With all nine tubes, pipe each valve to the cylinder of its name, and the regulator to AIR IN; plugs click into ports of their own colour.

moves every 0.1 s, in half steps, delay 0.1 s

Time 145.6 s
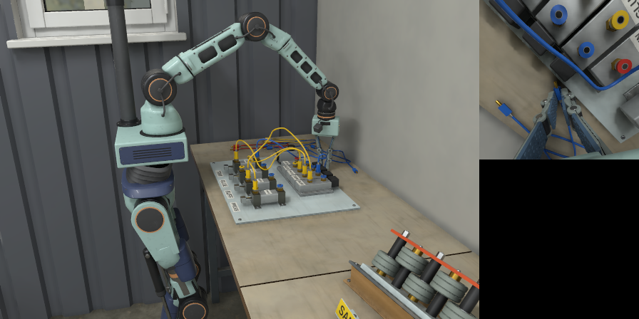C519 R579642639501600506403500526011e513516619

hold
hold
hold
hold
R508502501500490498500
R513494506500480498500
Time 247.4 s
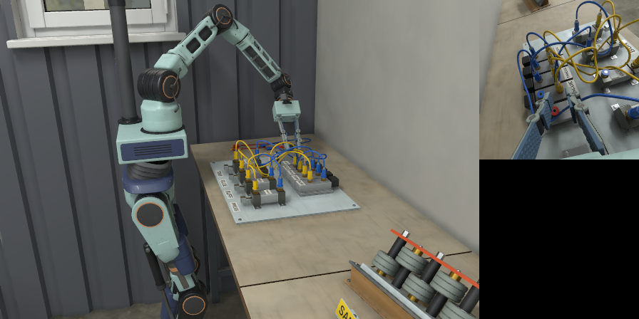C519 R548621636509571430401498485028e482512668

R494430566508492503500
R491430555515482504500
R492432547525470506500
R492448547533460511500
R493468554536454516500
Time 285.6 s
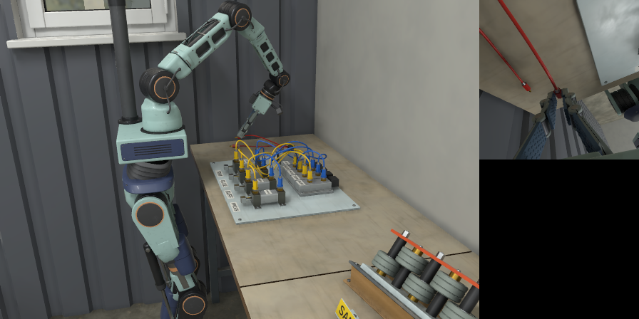C519 R502624693447585506490500401014e498508646

R536420400486552461500
R536422402482554463500
R540424403476556462500
R541434407471556463500
R547446410467558466500
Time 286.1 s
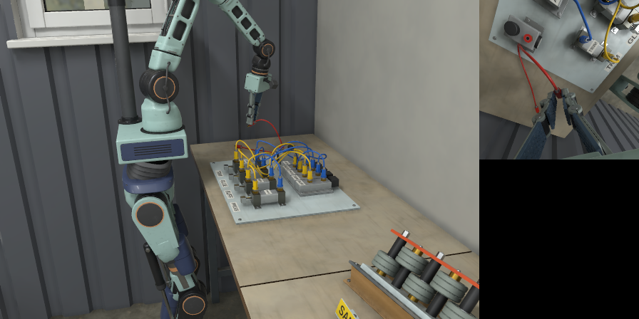C519 R513603666487599510442500419014e468478626

R553458411462558470500
R558468416460558473500
R565480425457558477500
R570494430454558481500
R578508442454556487500e575546575
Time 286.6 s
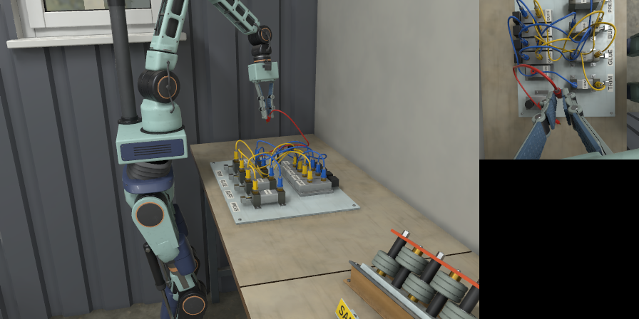C519 R527594644508597477408499461014e458474625

R586520455453556490500
R585544477454552495500
R576568496458550497500
R561592512462544500500
R546604517467538503500
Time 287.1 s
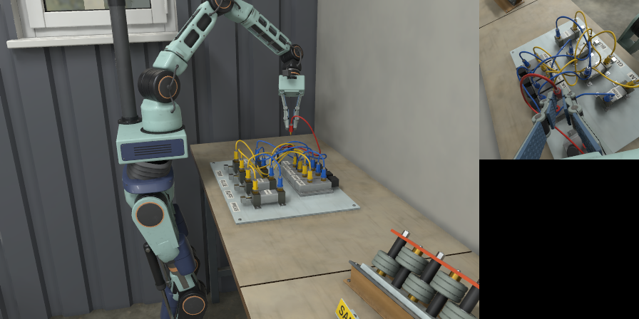C519 R548605637491580440401498512014e484496649

R526588516479524503500
R513562508490512500500
R504532503496504499500
hold
hold
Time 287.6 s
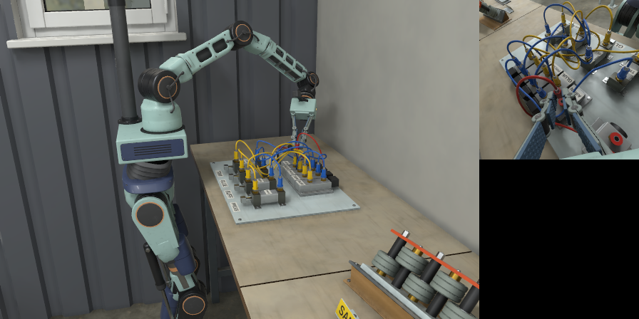C519 R554622639479570432404499529014e500526660

hold
hold
hold
hold
R502510502
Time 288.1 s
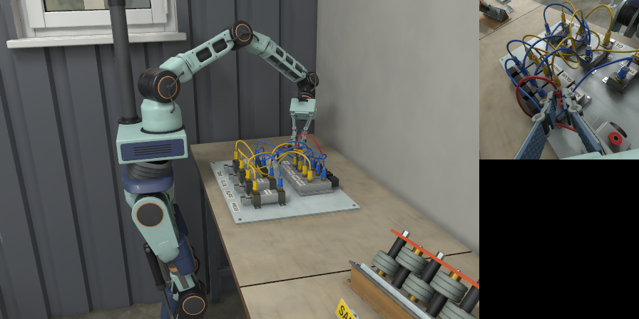C519 R554622639479570432404499528014e500525660

R502520502500500498500
R502522502
R500518500
R500516500
R500516500
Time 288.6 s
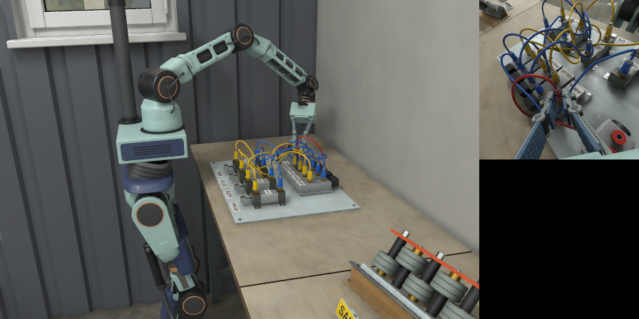C519 R554626640480570432404500528014e500528661

R500518500
R500522500502500498500
R500528500504500499500
R500534500506500499500
R500540500508500499500
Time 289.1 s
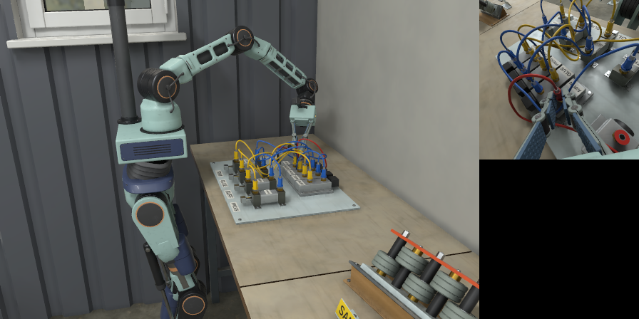C519 R554629640480570432404501529014e501530661

R500540500508500499500
hold
hold
R500524502506500499500
R500512500504500501500
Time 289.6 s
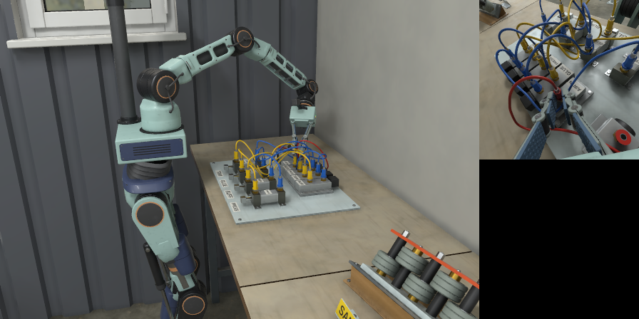C519 R554630640480570432404501529014e501531661

R500502500502500500500
R500498500500500502500
R502496500
hold
hold
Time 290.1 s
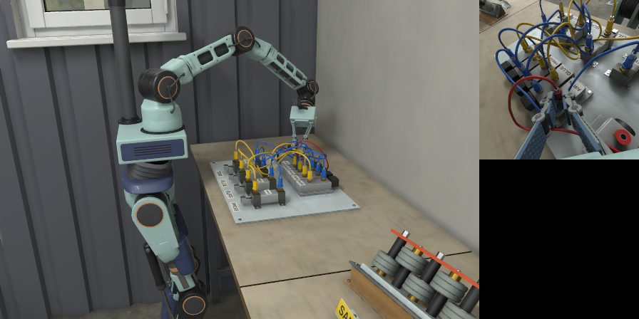C519 R554630640479570432404500529014e501531661

R500498500500500500515
R500500500
hold
R501502504
R504486515
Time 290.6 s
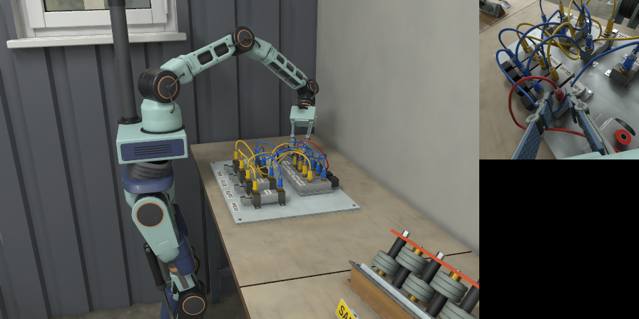C519 R554629640480570432404500529029e501531661

R508468528
R511452542502498498500
R511442546504500499500
R503426543509500497500e487458490
R494414539515500496500
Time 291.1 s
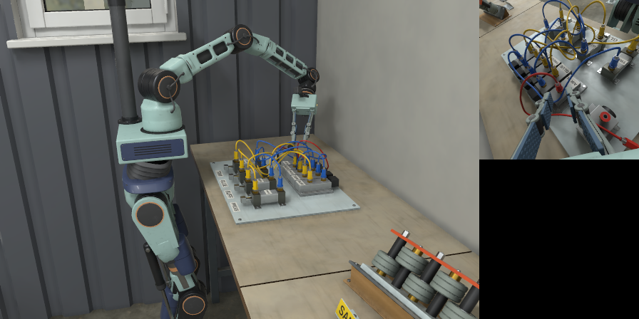C519 R556618649480572433404500529029e500529662

R481414546519500495500
R470428558523500494500
R459456577525500494500
R453484590528502492500
R451512593526502492500
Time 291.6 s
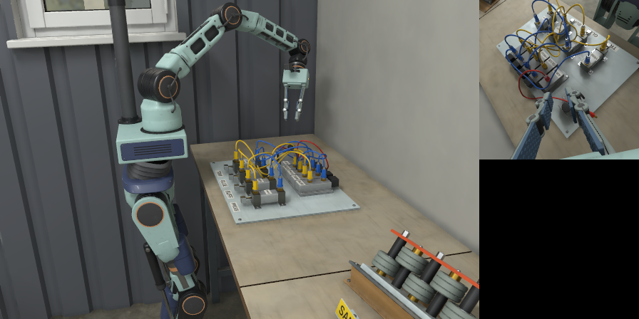C519 R549600665485585450404500528029e490510658

R456530586523500494500
R465542567521500495500
R477542545517500497500
R486528522511500498500
hold
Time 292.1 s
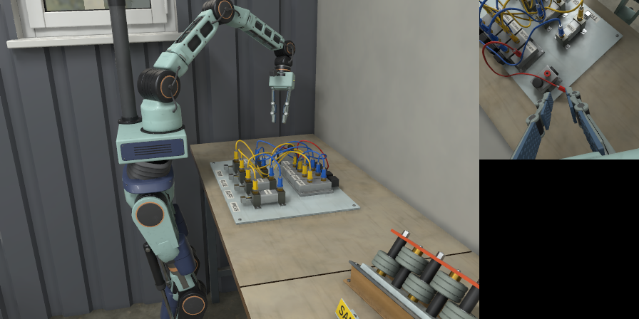C519 R539609683490594466404500528029e483504660

hold
hold
hold
hold
R501490492511488498500
R505480483523476496500
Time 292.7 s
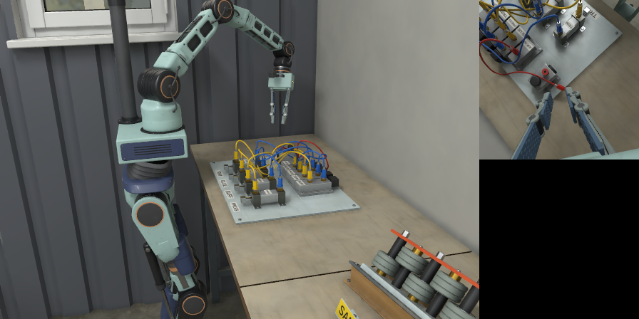C519 R539609683490594467404500528029e483504660

R505470470537464494500
R506470464545456495500
R508476461549452500500
R510488461548452504500
R512508465547452510500
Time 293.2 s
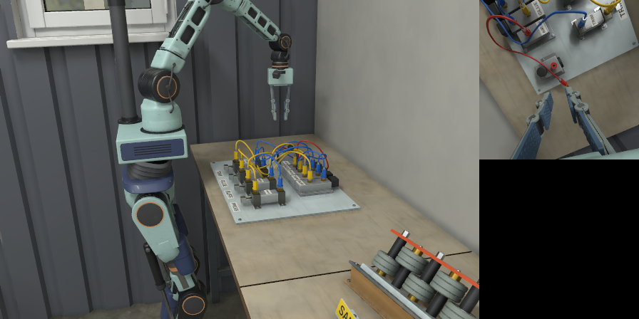C519 R540603676500600499400500495029e478486638

R511524469546452513500
R510540475544454515500
R509548481540456517500
R506550491530468515500
R502544498517480509500
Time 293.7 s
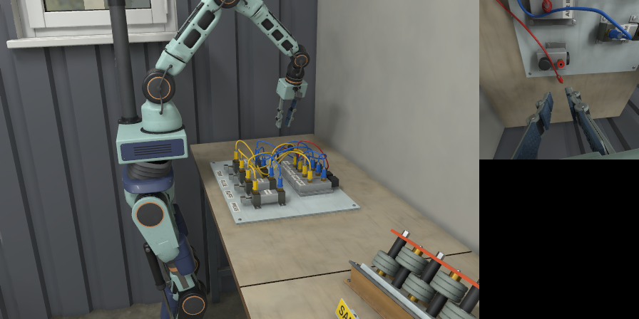C519 R543610668481592535412500453029e493491617

R498526502508490503500
hold
R500500498
hold
hold
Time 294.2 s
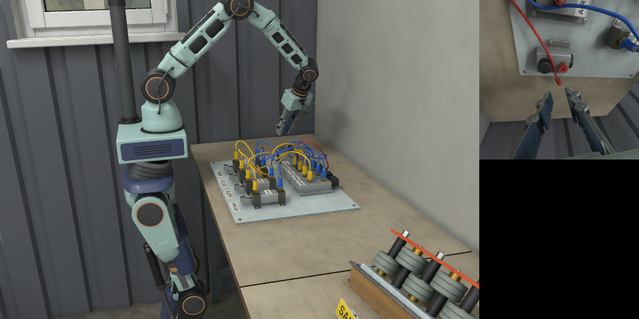C519 R543616668473588540417500445029e501498614

hold
R494518509502500502500
R487538520505500505500
R483556528507500505500
R481560529509500506500e534542491
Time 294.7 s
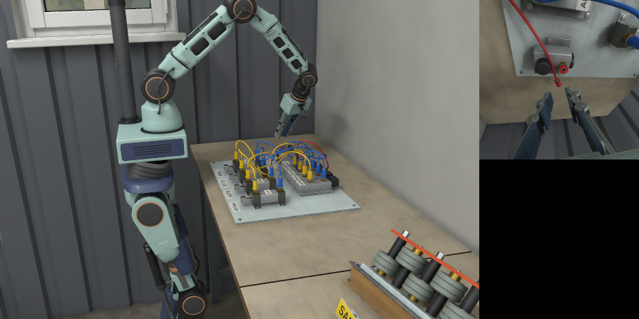C519 R542621671471586542417499445029e503500614

R482556525508500503500
R487546518504500503500
R492532513
R495524507
R497512504
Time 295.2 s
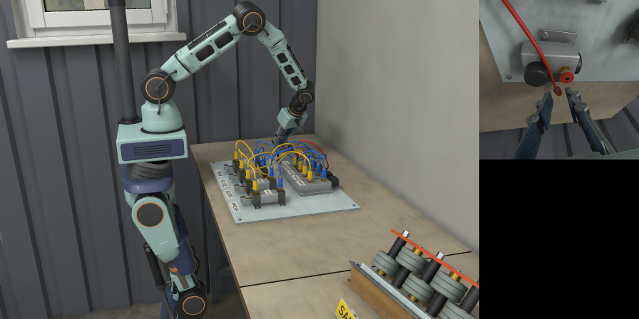C519 R538634676469583546417499444029e510510614

hold
hold
R500500498500502500472
hold
hold
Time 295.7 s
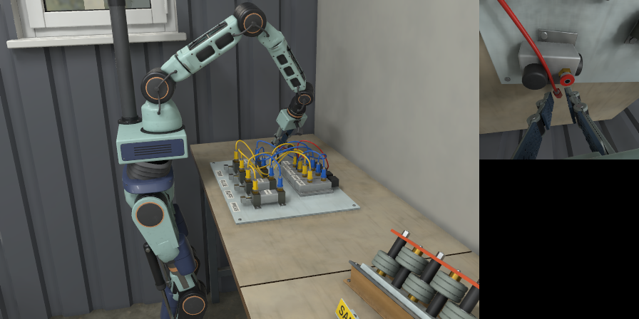C519 R538635676469583546416499445022e510510614

hold
hold
hold
hold
hold
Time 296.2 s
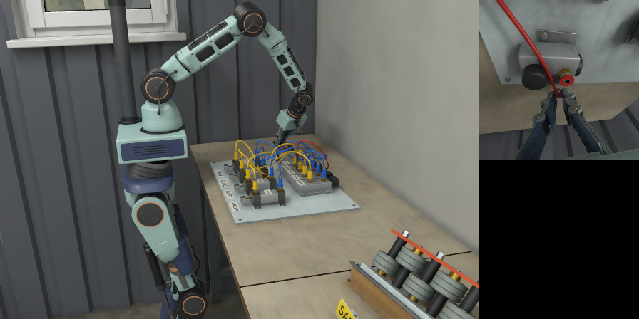C519 R538635676469583546416499445013e510510614

R500480502498498498500
R502460502493494495500
R503444505482488487500
R507438509471482479500
R508434513462478472500
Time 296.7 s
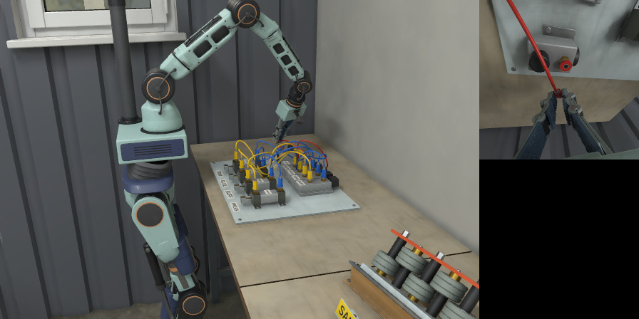C519 R538626677473589537420500440013e505504618

R508436513459474465500
R508438513460474461500
R508440513462474461500
R506448511464474460500
R506460511465474456500
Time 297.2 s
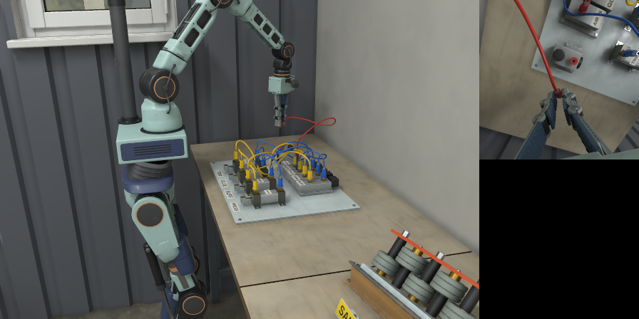C519 R540609680500600500436500424013e484490636

R509488509467474454500
R513514508469474455500
R511538506473474455500
R506550503477476456500
R499552494483482465500e449534577
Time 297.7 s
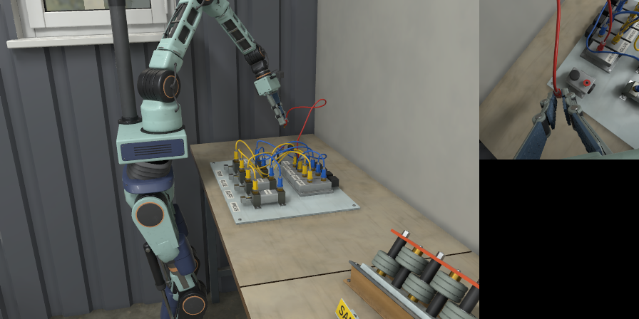C519 R543611682543588479455500411013e467488653

R495546483490488476500e460532558
R490532464494492487500
R482516450
R479504442
R481502440
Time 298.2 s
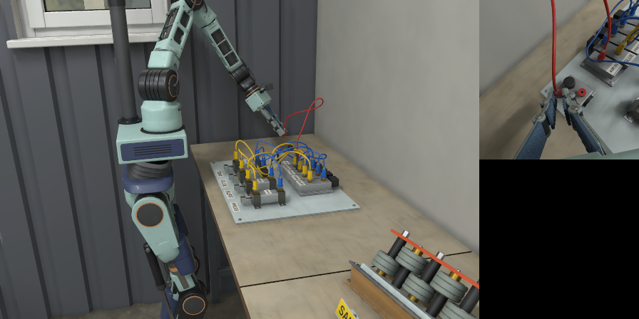C519 R540619674558578478463501407013e456493665

R482500447
R486500459
R493500479
R497500493
hold
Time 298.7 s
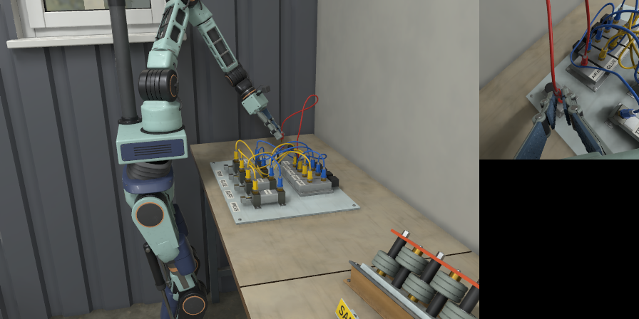C519 R537619664558579478463501407013e452491663

hold
hold
hold
R502514500
R502524500498500498500
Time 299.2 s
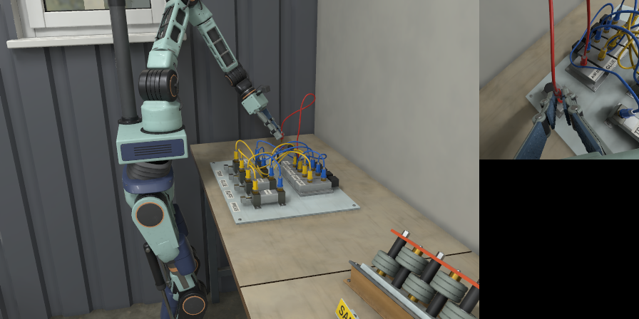C519 R537619664557579477463500407013e452491663

R502524500
R500518502
R500516500
R500516500
R500518500502500502500
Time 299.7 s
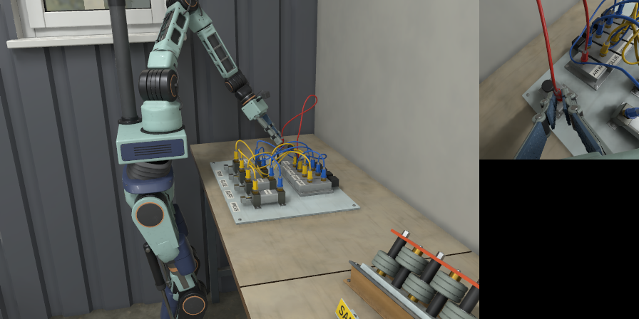C519 R537625664558578477463500407013e451496669

R500524500
R500528500501500504500
R500534500501500506500
R500540502503500509500
R500544502502498511500
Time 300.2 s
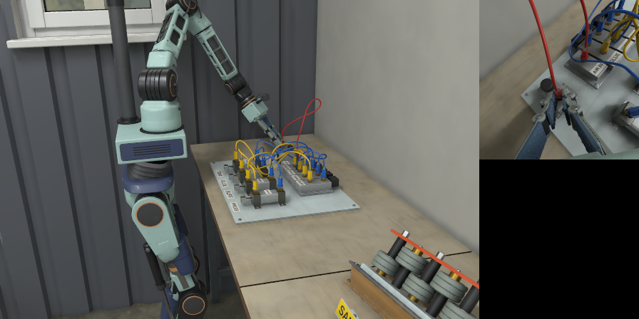C519 R537627664558578477462501408013e451499672

hold
hold
R500524500503500507500
R500512500501500504500
R500504500500500502500e509494491
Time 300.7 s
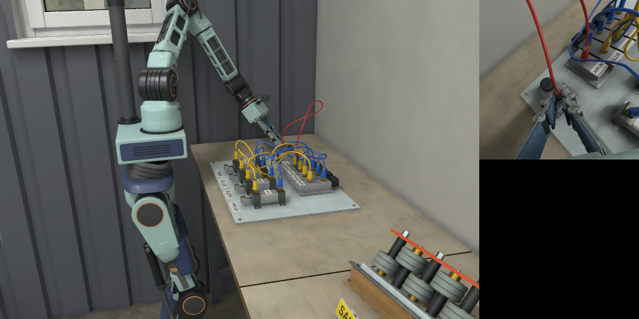C519 R537628664558578477462500407013e451499672

R500498500e507492493
R500496500500500500500e503494496
Re500496498
hold
hold
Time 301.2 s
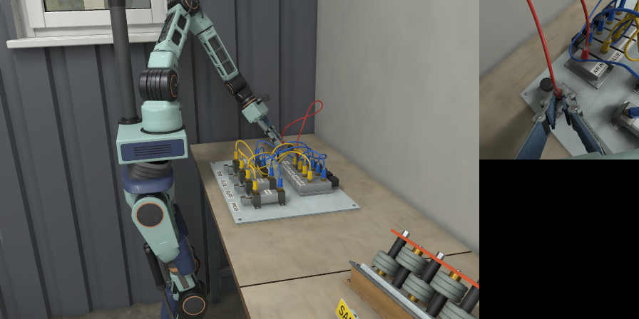C519 R537627664558578477463500407013e452498671

Re489504508
Re471514520
Re461520526
Re461522526
Re466520523
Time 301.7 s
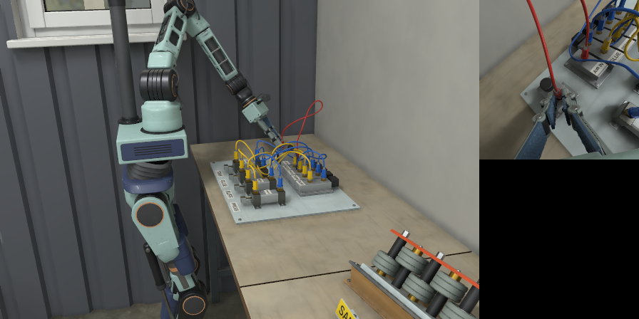C519 R537628664557578477462500407013e448500674

Re468520521
Re471518518
Re475518516
R500496500e475516514
Re477516515
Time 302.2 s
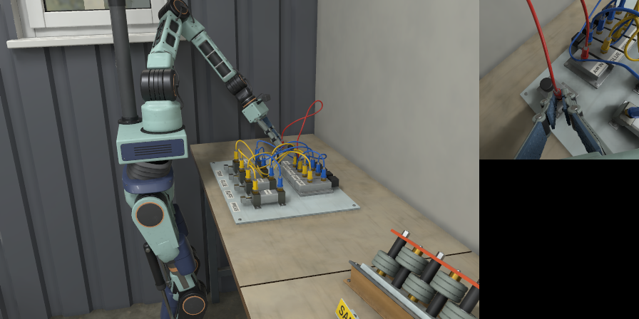C519 R537628664557579477462500407013e441505679

Re478516513
Re478516513
Re478518513
Re478518513
R502494500e478518513
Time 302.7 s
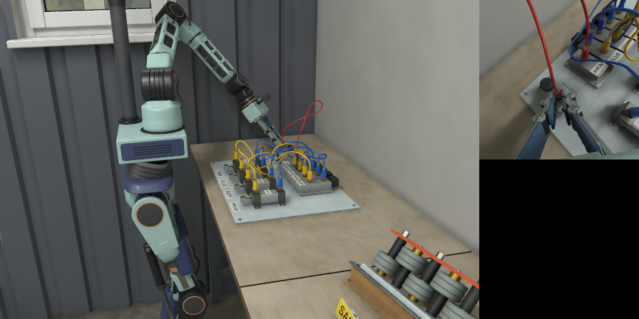C519 R537628664557579477462500407013e437509682

Re478518513
Re478520513
Re475522514
Re473526514
R502496500501500496516e473526514
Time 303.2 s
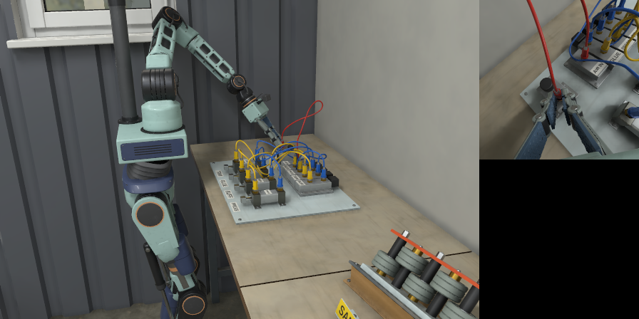C519 R537628664557579477462500407013e433513685

R502498500e480520511
R502500500e491512507
hold
R494500501
R483480505
